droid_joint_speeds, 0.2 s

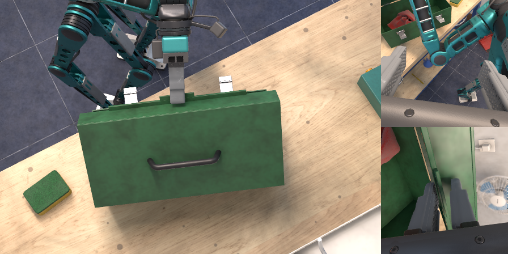R joints 53 -15 16 122 105 100 -92, 408 -423 282, 26 -80 -54, 21 -49 84, 19. L joints 92 36 -28 109 -53 90 -12, 292 69 455, -8 -84 -54, -97 20 -16, 94. Torso joints 221. Camera 623 -842 1463, -14 29 -95, 95 30 -5

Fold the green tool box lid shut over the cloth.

[-0.82, 0.02, -0.61, 0.31, -0.12, 0.04, 0.58, 0.80, -0.02, 0.01, 0.00, 0.01, 0.00, 0.00, -0.01, 0.00, 0.005]
